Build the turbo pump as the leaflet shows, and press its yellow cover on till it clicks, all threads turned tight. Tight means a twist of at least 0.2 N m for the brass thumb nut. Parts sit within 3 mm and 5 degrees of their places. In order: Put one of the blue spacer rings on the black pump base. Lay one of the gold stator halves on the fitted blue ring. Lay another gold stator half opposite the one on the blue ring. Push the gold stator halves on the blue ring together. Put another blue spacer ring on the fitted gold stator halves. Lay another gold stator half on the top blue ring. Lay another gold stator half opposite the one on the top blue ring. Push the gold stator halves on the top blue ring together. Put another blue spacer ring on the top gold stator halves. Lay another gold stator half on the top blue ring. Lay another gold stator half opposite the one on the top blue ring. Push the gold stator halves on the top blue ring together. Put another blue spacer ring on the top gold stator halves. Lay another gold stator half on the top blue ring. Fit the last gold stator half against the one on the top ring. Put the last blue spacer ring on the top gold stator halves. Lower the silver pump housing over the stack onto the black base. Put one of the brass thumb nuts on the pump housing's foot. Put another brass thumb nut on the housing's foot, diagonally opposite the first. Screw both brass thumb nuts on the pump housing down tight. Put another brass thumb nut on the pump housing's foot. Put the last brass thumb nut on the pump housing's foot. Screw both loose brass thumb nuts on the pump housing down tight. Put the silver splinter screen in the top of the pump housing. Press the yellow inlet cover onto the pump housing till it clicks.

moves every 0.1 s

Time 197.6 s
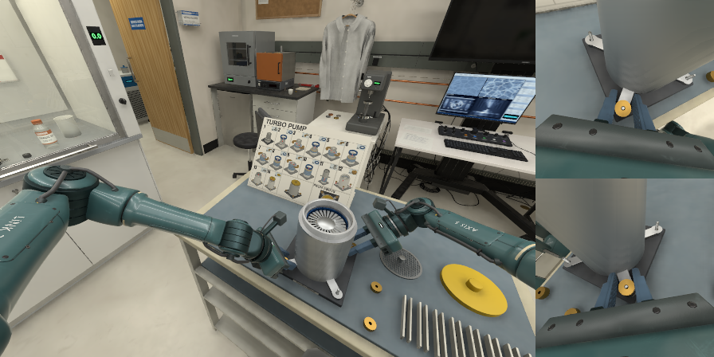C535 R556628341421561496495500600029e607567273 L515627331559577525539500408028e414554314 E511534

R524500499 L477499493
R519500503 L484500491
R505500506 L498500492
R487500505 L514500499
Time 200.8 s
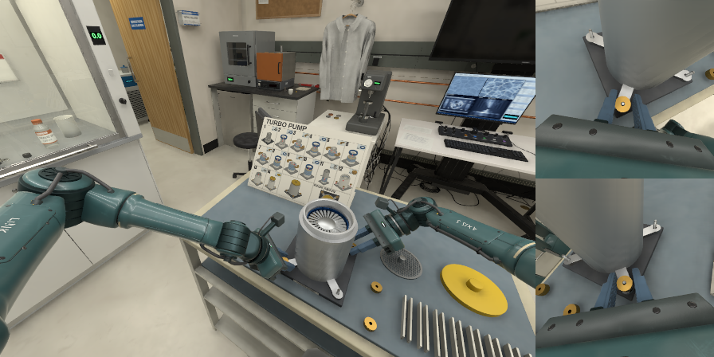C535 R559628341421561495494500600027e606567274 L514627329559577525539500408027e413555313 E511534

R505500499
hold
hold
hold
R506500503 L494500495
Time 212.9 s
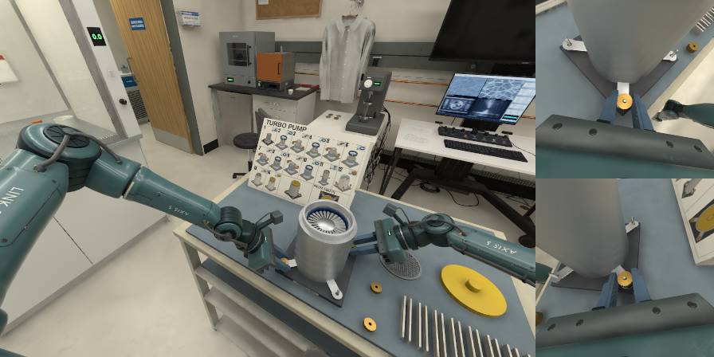C535 R560629342425562525531500595024e617565263 L513628329564577503505500400024e420538317 E511534

R501500500500514501500 L500500499501514501500
R501500500500513500500 L500500499500515499500
R501500500500513500500 L500500499500515500500
R501500500500511500500 L500500498500513500500
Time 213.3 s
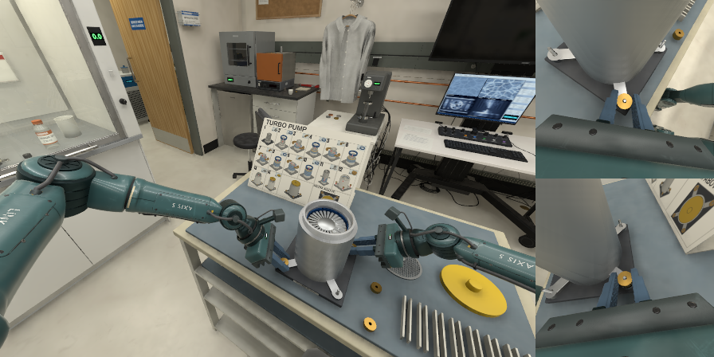C535 R560629342432561539549500587023e621564257 L513628329563577489483500401024e415550315 E511534

R501499499500506501500
hold
R500499499499502500500
hold
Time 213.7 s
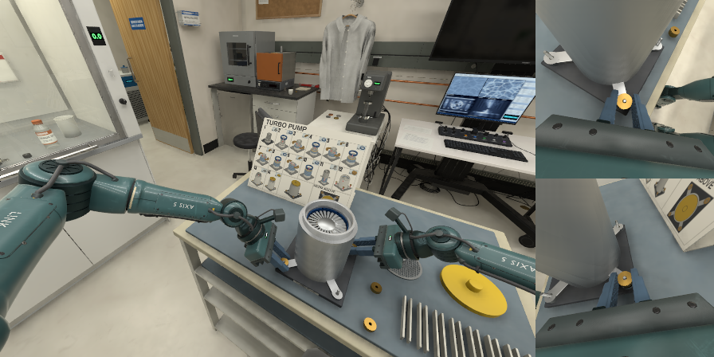C535 R560629342433562541552500585023e622563256 L513628328563577487480500402024e414552314 E511534

hold
R500499499500500500511 L500500499500501500510
hold
hold
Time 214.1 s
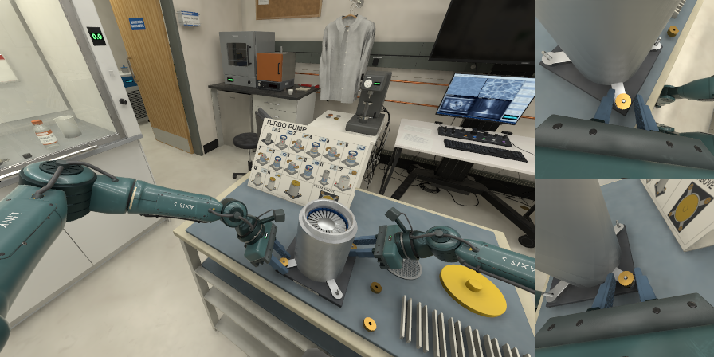C535 R560629342433562541552500585034e622563257 L513628328563577486479500402034e415552314 E511534

hold
hold
hold
R500500500500495500500 L500500502501494500500
R500501501500489500500 L500500503501488500500
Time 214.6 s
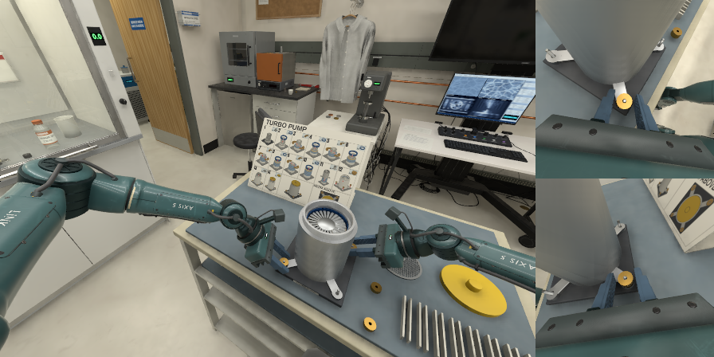C535 R560629342431562538548500588034e622563257 L513628329564577491485500401034e415551315 E511534

R500501500500486500500 L500500502500486500500
R500500500500487500500 L500500501500487500500
R500500500500492500500 L500499501500492500500
hold
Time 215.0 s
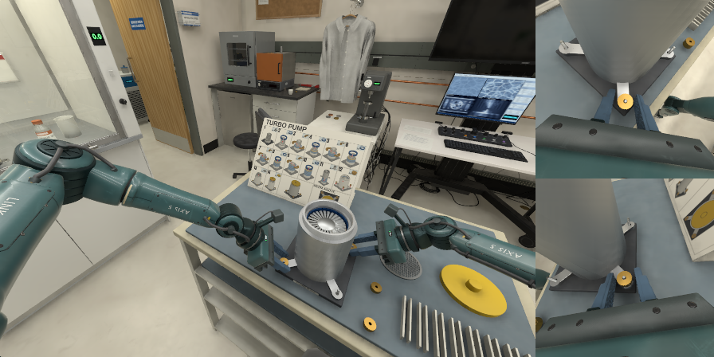C535 R560629342426561526534500594034e618565261 L513627329564577500501500400034e416544316 E511534

hold
R499499500500500500466 L500501499500500500466
hold
R500500500 L500500500
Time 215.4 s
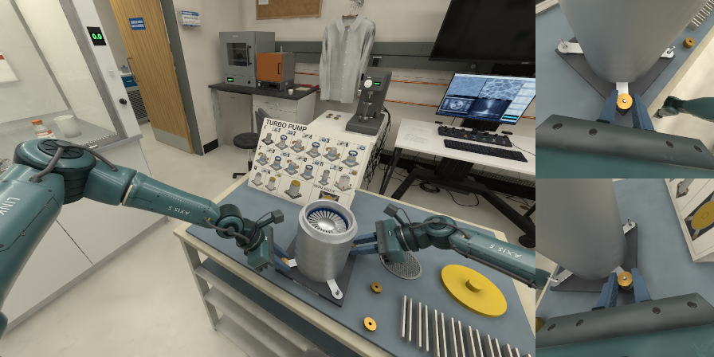C535 R560629342426561526533500594024e618565261 L513628329564577500501500400024e417543316 E511534

hold
R501500500500501500500 L500500501500501500500
R501500500500504500500 L500500501500503500500
R501500501500507500500 L500500501500506500500
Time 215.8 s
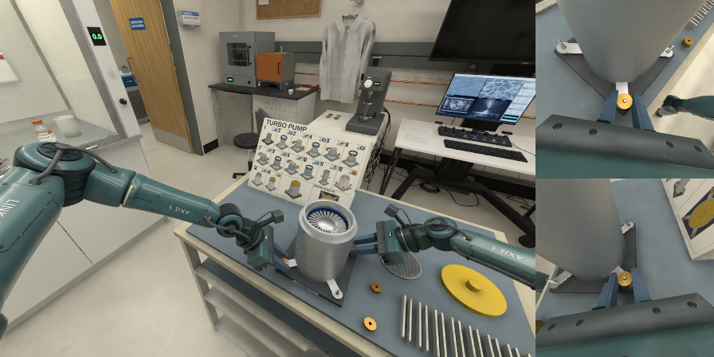C535 R560629342427561529537500593023e619565260 L513628329564577498498500400024e416545316 E511534

R501501501500509500500 L500500500500510500500
R501501501500511500500 L500500500500512500500
R501501501500510500500 L500500500501511500500
R500501501500507500500 L500500500501509500500
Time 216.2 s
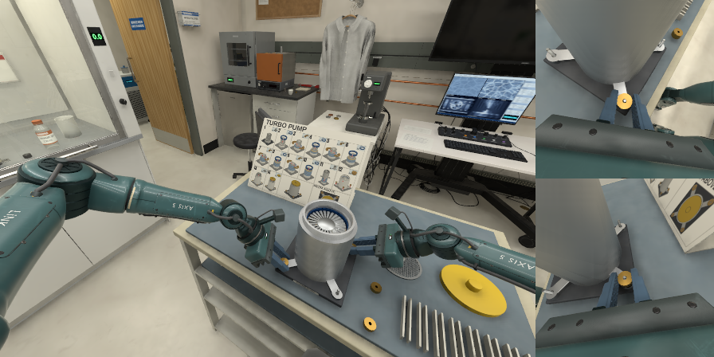C535 R560629342431561539550500587023e621564257 L513628329563577489482500402024e414551315 E511534

R500501501500505500500
hold
hold
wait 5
R500501500500501500511 L500500500500500500510
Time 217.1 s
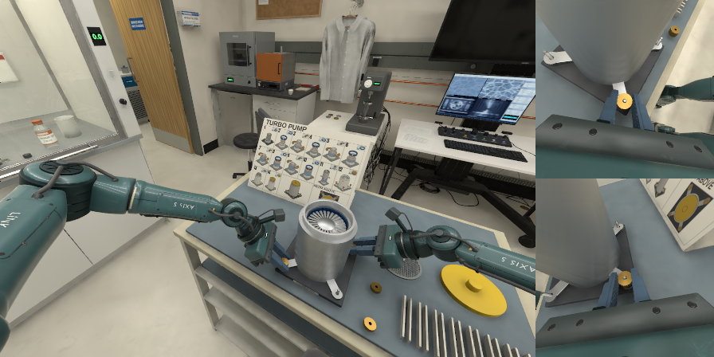C535 R560629342433561541552500585023e622563257 L513628329563577487480500402024e415552314 E511534

hold
hold
hold
hold
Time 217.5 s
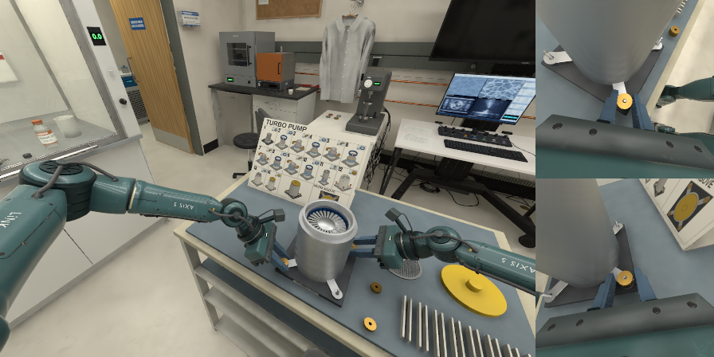C535 R560629342433561541553500585034e622563256 L513628329563577487480500402024e414552314 E511534

hold
hold
hold
R500499500 L500499500
R502494499500499500500 L498494501500498500500
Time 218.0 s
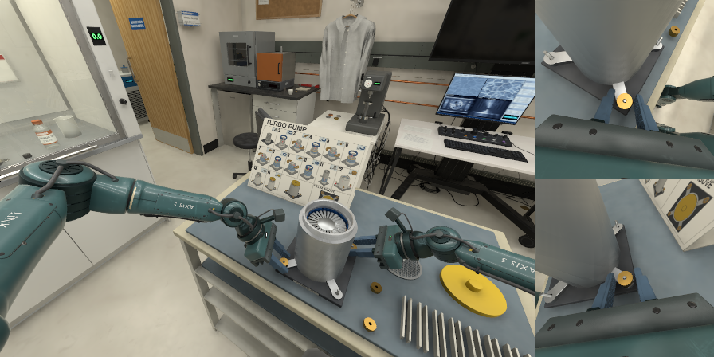C535 R560629342433561542553500585034e622563256 L513627329563577487480500402034e414552314 E511534

R503489498500496499500 L496487502500495501500
R503489498499492498500 L495488502500490501500
R503493498499489498500e499498503 L497492502501485501500e503470502
R503495498499487498500e496498509 L497495503501483502500e511462504
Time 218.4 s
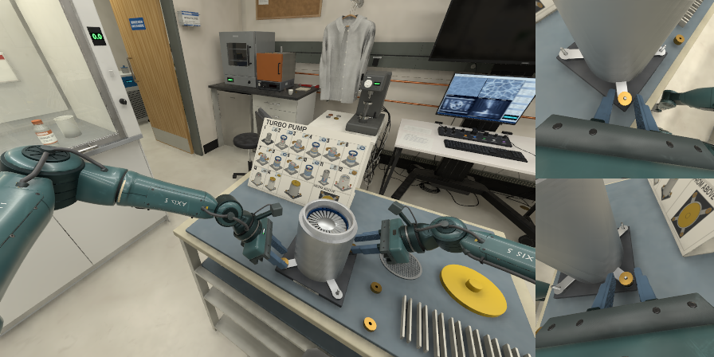C535 R562624341430563534543500590034e622561257 L511623330563578497494500400034e414543314 E511534

R503496497499486498500e494497512 L496495502500483502500e511466502
R502496498500486499500 L495495501500484500500e502484499
R501497498500487500500 L495496501500485499500e489508496
R501496498500487500500 L496496502500484498500e478524493
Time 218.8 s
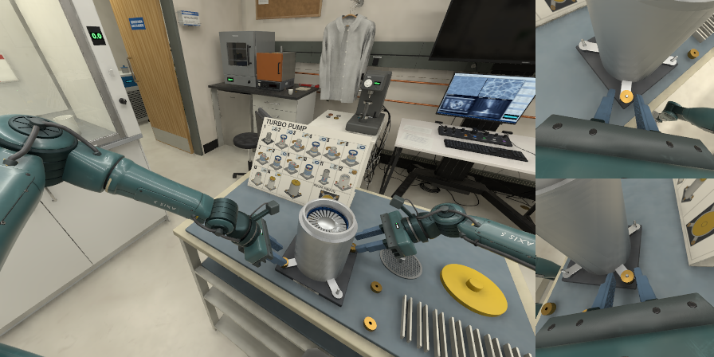C535 R563622340426564518523500597034e619561262 L509620330561578512518500402034e414535314 E511534

R502497497500487500500 L495496502500484498500e477530492
R503496497500486501500 L482493501500486499500
R503495498500485502500 L465490499500490499500
R502496498500488502500 L454489496500495499500
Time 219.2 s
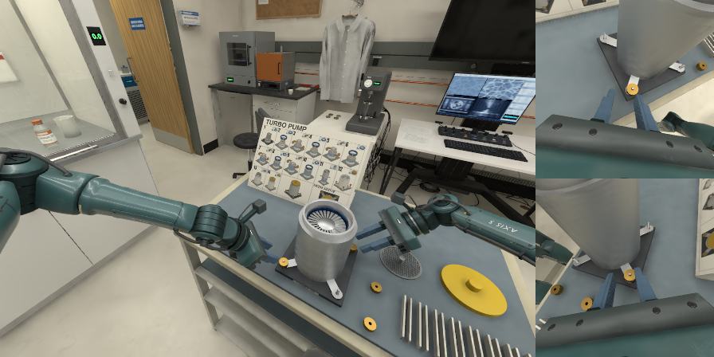C535 R564621339422563501502500600034e614562268 L501617330559577524538500407034e401544308 E511534

R501497498500492502500 L448488495
R501499499500496501500 L447488494
R500500500 L447489494500500500500e455502448
L452490494e463510448
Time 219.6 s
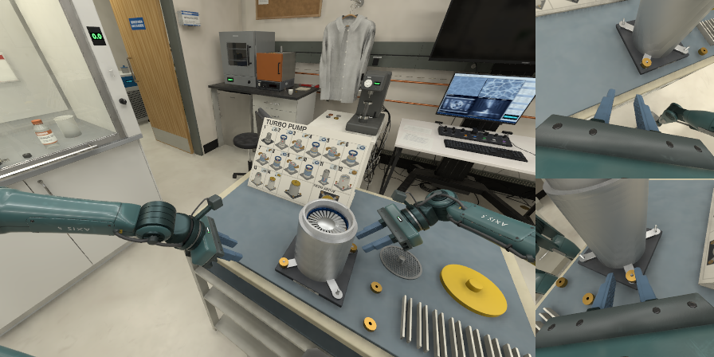C535 R564620339421561495494500600034e612562271 L478612328559576526540500408034e381541288 E511534

L458492494e473507454
L470493497e483503468
L482496498
L491498500
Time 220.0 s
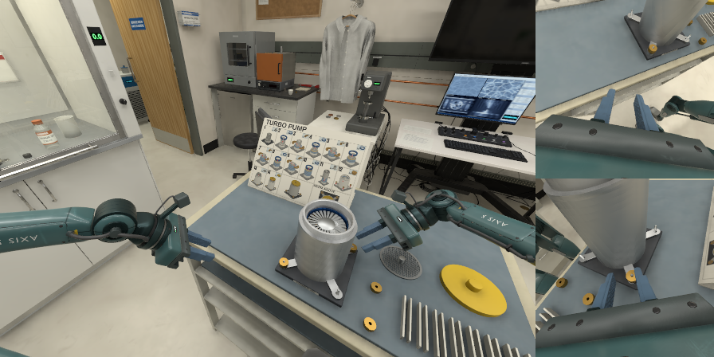C535 R564620339421561495494500600034e612562271 L464609326559577526540501408034e372544272 E511534

hold
hold
L500500500
hold
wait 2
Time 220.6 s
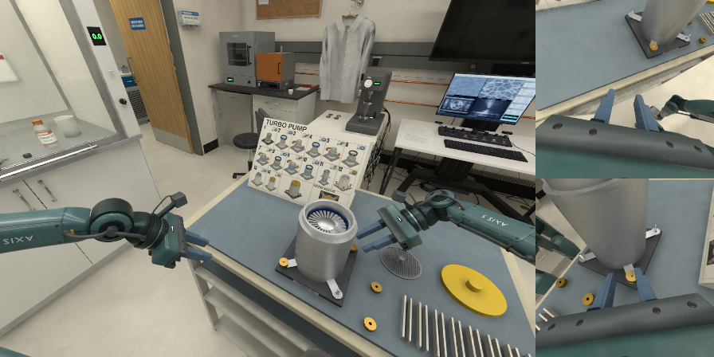C535 R564620339421561495494500600034e612562271 L463609326559577526540501408034e372544272 E511534

B500502494
B501506482
B502511468
B503515455
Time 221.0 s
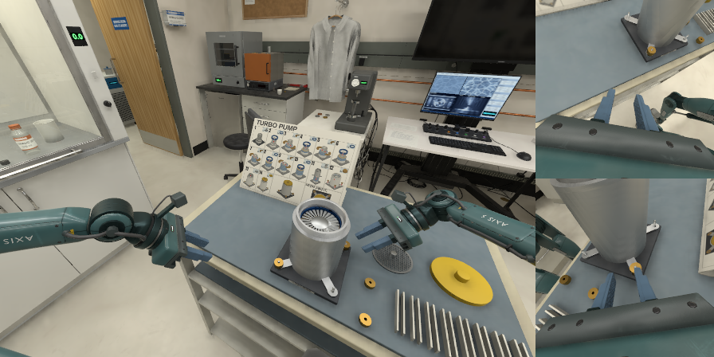C535 R564620339421561495494500600034e612562272 L463609326559577526540501408034e372544269 E511534

B504519444
B505522436
B505523432
B505524429
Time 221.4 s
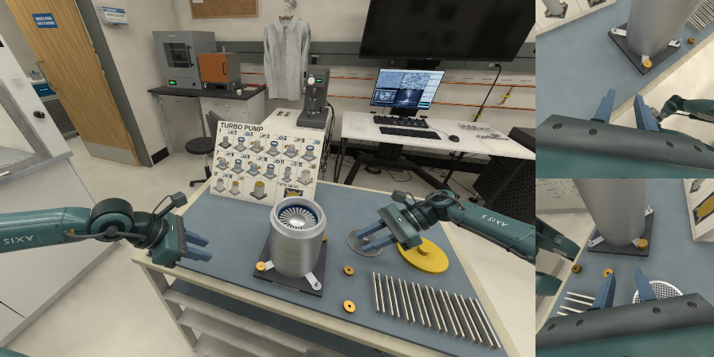C535 R564620339421561496494500600034e612562273 L463609326559577526539501408034e372544268 E511534

B505524430
B505522435
B504519441
B503516451
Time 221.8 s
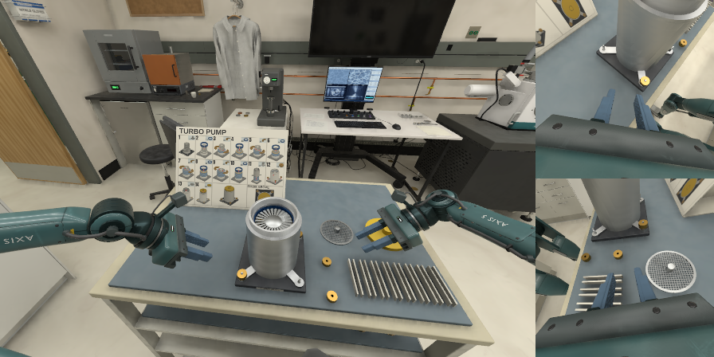C535 R564620339421561496494500600034e612562272 L463609326559577526539500408034e372544269 E511534

B503512463
B502508477
B500503491
hold
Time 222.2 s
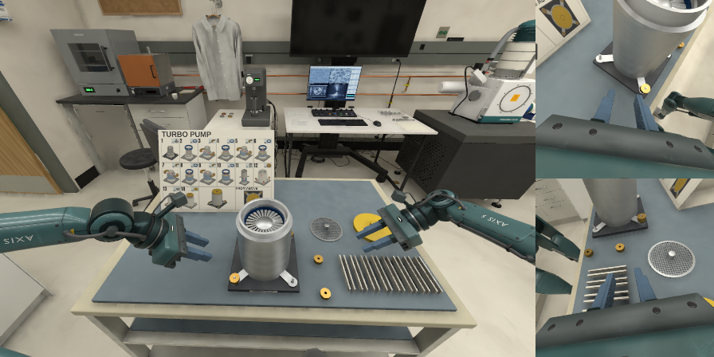C535 R564620339421561495494500600034e612562270 L463609326559577526539500408034e372544272 E511534

hold
hold
hold
R495501500500501499500
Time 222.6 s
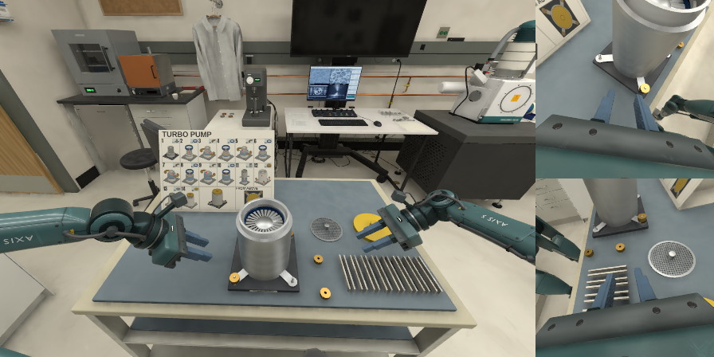C535 R564620339421562496495500600034e612562270 L463609326559577526540501408034e372544272 E511534

R489503499500504498504
R479506498499507497500
R470508498499510496500
R461510498499512495500
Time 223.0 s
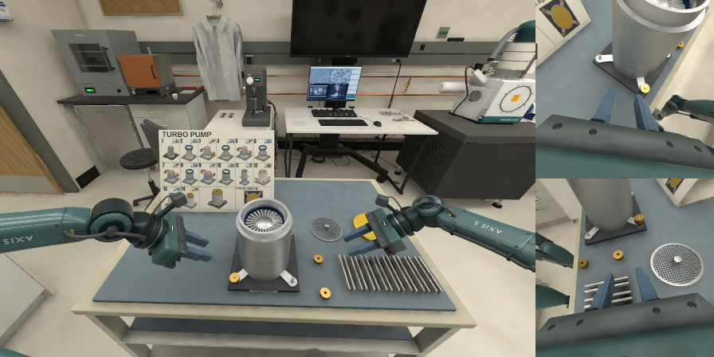C535 R553623338425566504507501600038e614562268 L463609326559577526540501408034e372544272 E511534

R458511498500514495500
R460510497500513496500
R468508498500511497500
R478506498500508498500
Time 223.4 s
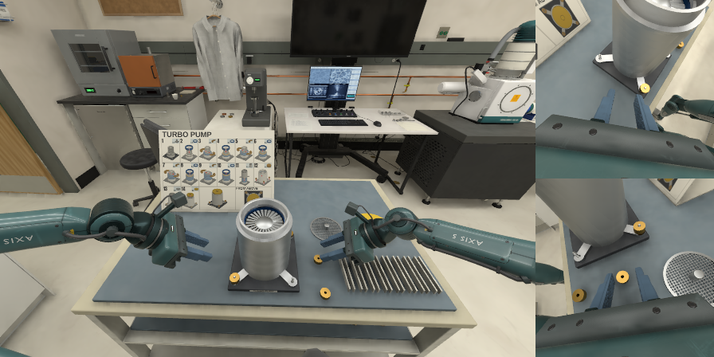C535 R537628337431570517524500597038e613560270 L463609326559577526540501408034e372544272 E511534

R487503499500505499500
R494501500
R498500500
hold
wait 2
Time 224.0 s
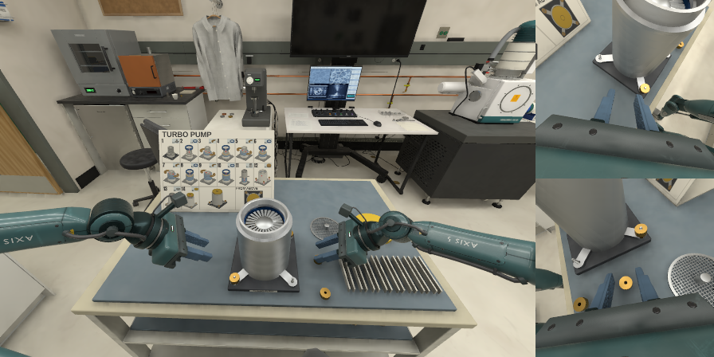C535 R535628337432571519527500596038e613559271 L463609326559577526540501408034e372544272 E511534

R500507499e499501501 L503495499498499501504
R500514499e497504502 L506489498496496502500
R500515499 L512479497492493503500
R501513499500500500462 L517470496489490504500
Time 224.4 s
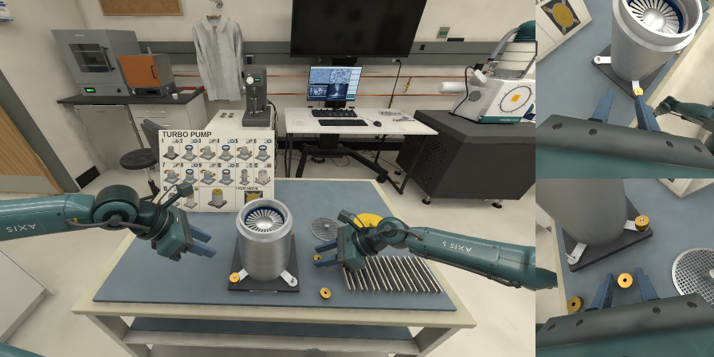C535 R535633336432571519527500596038e612561271 L467602325554581523547494412038e373542275 E511534

R501508499 L521463494488488506500
R500503499 L524459493487486507500
L528462492489487506500
L531469492492489504500e529471532
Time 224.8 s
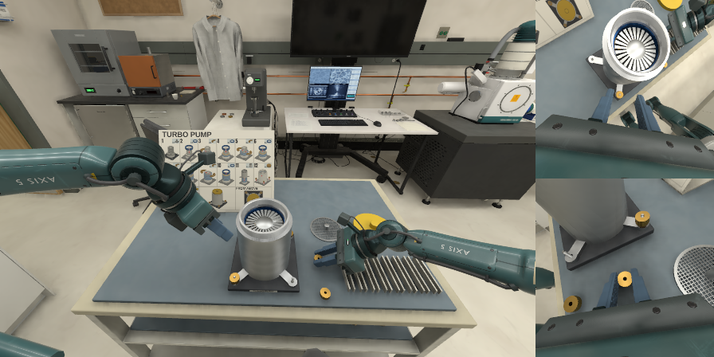C535 R535635336432571519527500596023e612562271 L478586322542589518563485424038e382534288 E511534

L535477491496492502500
R500499500 L538485490501496501500
R500494500 L543493489505499498500
R500487500 L547499489509502496500
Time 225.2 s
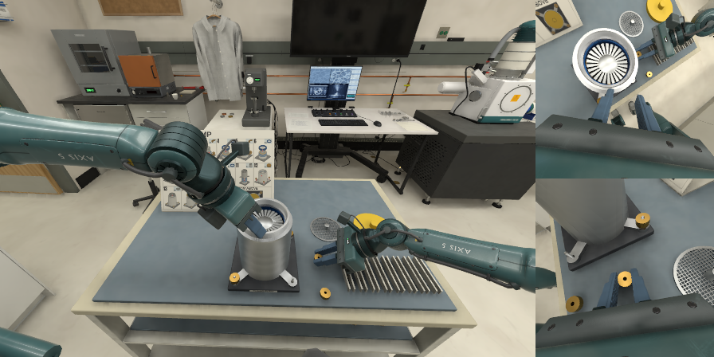C535 R535633336432571519527500596023e612562271 L495580317541589522567488427038e396523301 E511534

R500484500 L549505489511504495500e542489526
R500484500 L549509489512505495500
R500491500 L548513489512504495500
R500497500 L544517489511501495500
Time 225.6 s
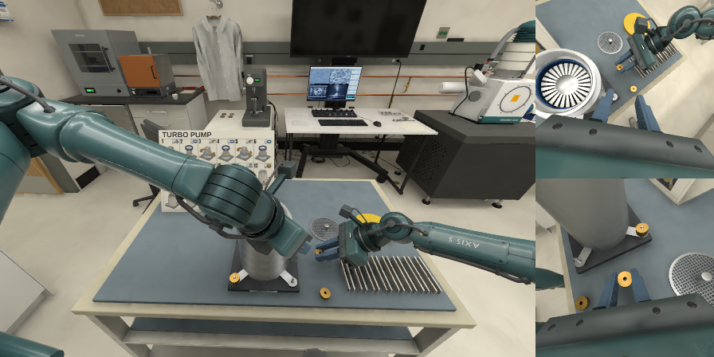C535 R535628336432571519527500596023e613558271 L516585312548581535562496422038e417522313 E511534

L538523490508498496500e552516519
L532529490505495497500e551521515
L525536491502491498500e549529511
L519542493500489498500e543536507
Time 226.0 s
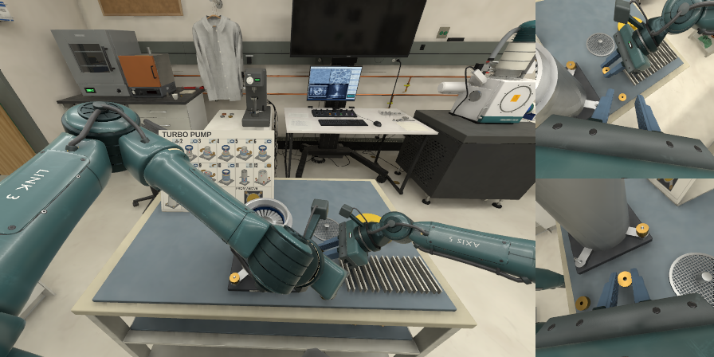C535 R535628336432571519527500596023e613558271 L530599308547576544570498428038e440531320 E511534

L515546498500487498500e538541503
Re500500500 L512547503501486499500e533540500
L510545509503488499500e527536497
L509541514506489498500e521535495
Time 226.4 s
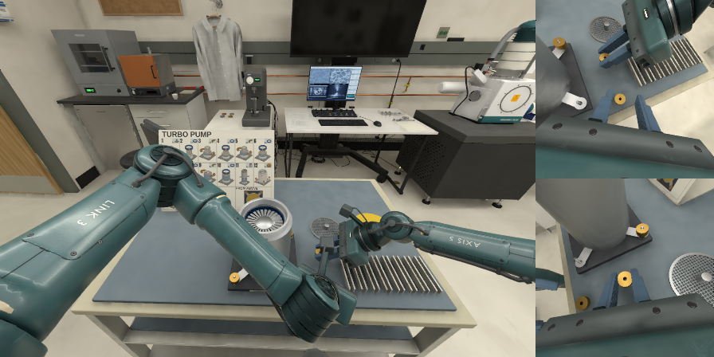C535 R535627336432571519527500596023e613558271 L535619310539574555582499443038e455548320 E511534

L506530513505492498500e514526495
L504518509503496499500e509515496
R500500500 L502508505502498500500e505506498
hold
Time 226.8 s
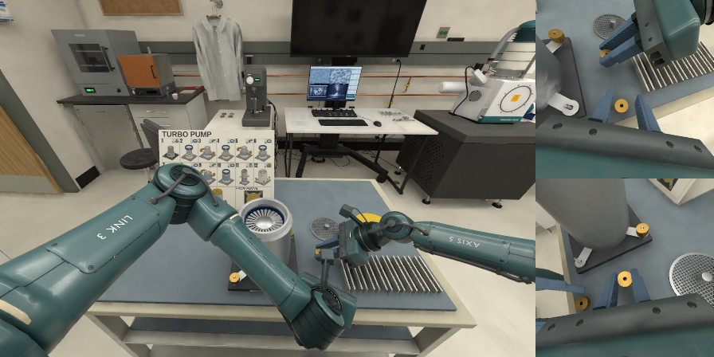C535 R535628336432571519527500596023e613558271 L537627314536571561586500449038e460556318 E511534

hold
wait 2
L499506499
L499513498
L499515498
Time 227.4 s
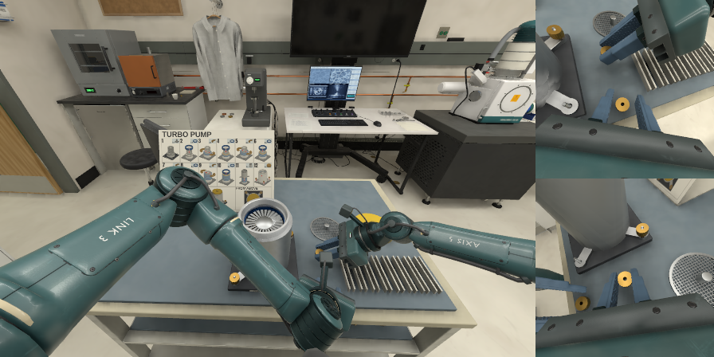C535 R535628336432571519527500596023e613558271 L537629313536571561586500449038e460558318 E511534

L499513498500500499462
L499508499
hold
hold
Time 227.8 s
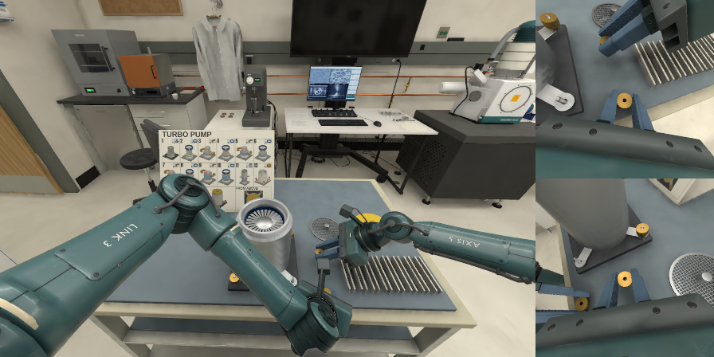C535 R535628336432571519527500596023e613558271 L537633313537570561586499449023e460561317 E511534

hold
hold
L500498500
L500491500
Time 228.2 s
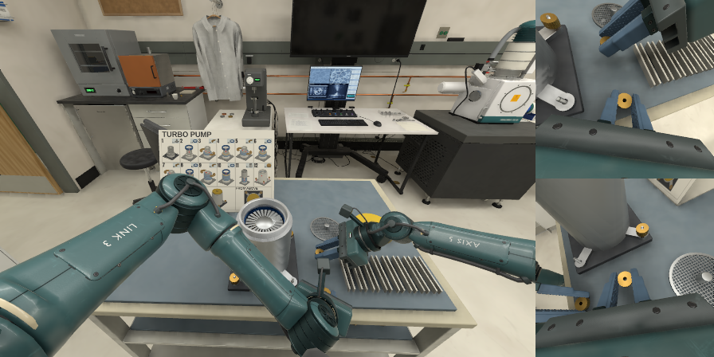C535 R535628336432571519527500596023e613558271 L536632313537571561586499449022e460561317 E511534

L499481500500501501500
L494470503501506506500e495469506
L489459507503511510500e488454508
Re500500500 L485455509503515513500e482448505
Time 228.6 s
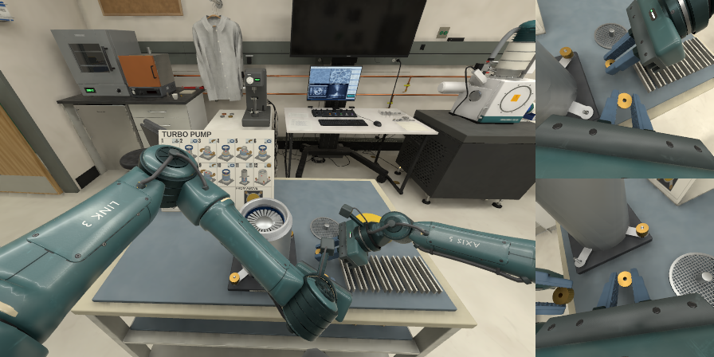C535 R535628336432571519527500596023e613558271 L533617315536573558579510439022e457548319 E511534

L483454510504518515500e478444501
L482452511504519516500
R499498499500502500500 L482454511504519515500
R496490495500507499500 L482456514504520513500
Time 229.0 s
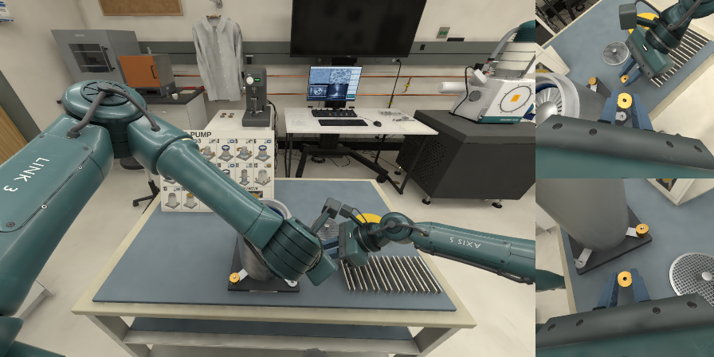C535 R534627336433571521530500595023e613558270 L525597320536577553553530420022e445524318 E511534

R493483490499512498500 L483460517505519510500e464460485
R491487487499511499500 L488472514504513506500
R492495488500507500500 L493485510503508503500
R492500489500506500500 L496492508502505501500
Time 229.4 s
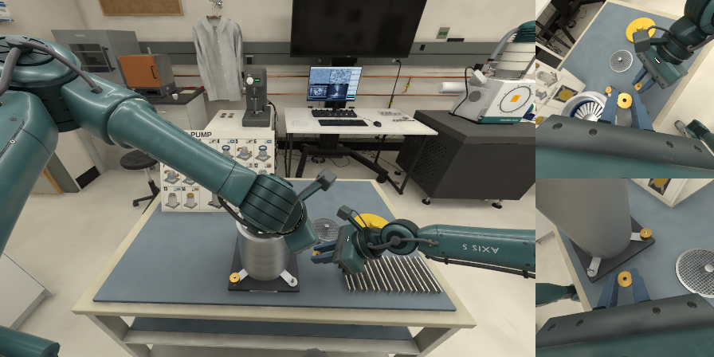C535 R531623331438572530543500590023e614547271 L520587325539577550535538414022e433512313 E511534

R493501489500506500500 L496492508502505500500
R493500490500505500500e490479509 L495491508502505501500
R491500487499504500500e494490505 L496491507502505501500
R489501485498504501500 L497491508502505501500
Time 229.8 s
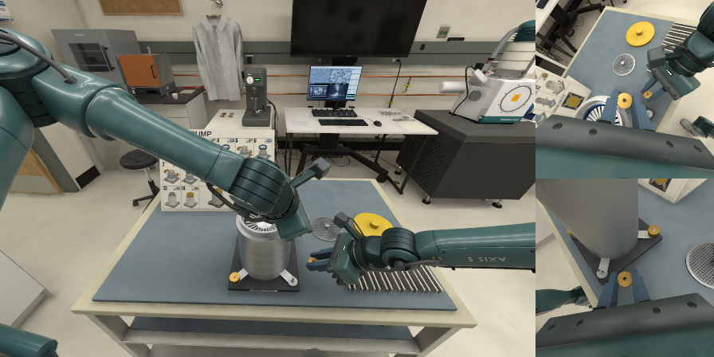C535 R527622326440572534549500587023e611538274 L519582329543576549528541413022e428510311 E511534

R489501485499507501500 L494490513503507500500
R486501479500511501500e517557476 L490484524505511498500
R485499477501513501500 L485480534507515496500e463500487
R489498484502510501500 L481483537506516496500
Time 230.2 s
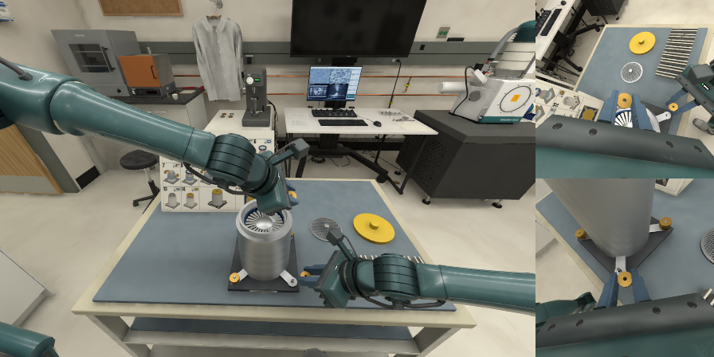C535 R521623317445571543562501578023e617558266 L514576340554570546513547413022e416510308 E511534

R492499491501506501500 L479490535503516497500
R497500496 L478496528500514499500
R499500498500501500500 L478498523498512501500e480513494
L475503519495511503500e478531500
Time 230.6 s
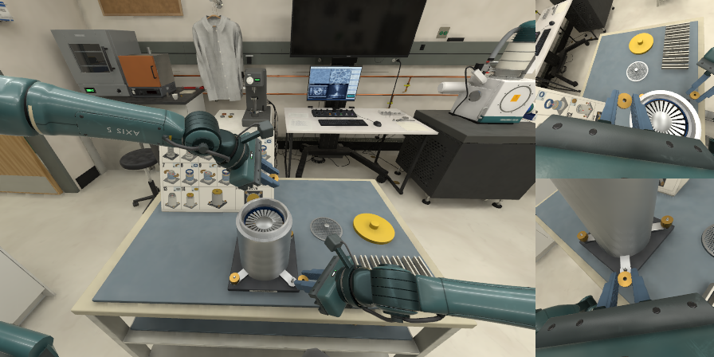C535 R519622315447571546566500575023e617562265 L504574353563570534497546411022e405513303 E511534

L469509515490512505500e480541503
L465513512486514506500
L462518509483516507500
L463522506482516507500
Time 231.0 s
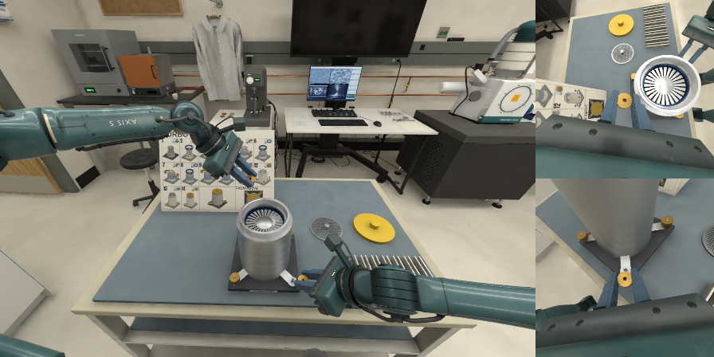C535 R519622315447571546566500575023e617562265 L488580358560580504474524406022e400528305 E511534

L466528503482515505500
L473533502485512502500
L480538502488510500500
L486541500491509498500
